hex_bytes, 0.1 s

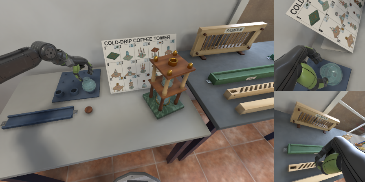R 491 209 410, 0 100 -1, 37 1 93, 0, tips 14 41 123, 18 52 125, 7 44 68, -10 41 61, -22 40 55. L -275 448 501, 0 100 0, -52 1 -85, 47, tips 15 -16 124, 23 -77 125, 6 -78 126, -10 -40 66, -21 -39 59. Base. Camera 1303, 0 75 66, 100 0 0

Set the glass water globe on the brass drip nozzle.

800800800800800800FFF80080080080080080080080080080080080080080080080180183080080080082A800800800800800800800800800800800800800800800800800800
